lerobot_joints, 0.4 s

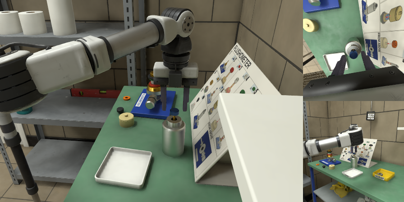R joints 45 101 -82 90 -79 98 -43, 786 13 157, 1 0 -100, 100 0 1, 46. Torso joints 569. Base. Camera 786 -557 477, -10 88 -47, 99 11 -1
{"j1.pos": 44.6, "j2.pos": 101.1, "j3.pos": -81.9, "j4.pos": 90.0, "j5.pos": -79.3, "j6.pos": 97.6, "j7.pos": -43.1, "grip.pos": 42, "t1.pos": 569.3, "forward.pos": 0.0, "left.pos": 0.0, "turn_left.pos": 0.0}

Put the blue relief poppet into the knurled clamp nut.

{"j1.pos": 44.7, "j2.pos": 100.5, "j3.pos": -82.6, "j4.pos": 90.4, "j5.pos": -79.9, "j6.pos": 96.9, "j7.pos": -42.9, "grip.pos": 42, "t1.pos": 569.4, "forward.pos": 0.0, "left.pos": -0.1, "turn_left.pos": 0.0}
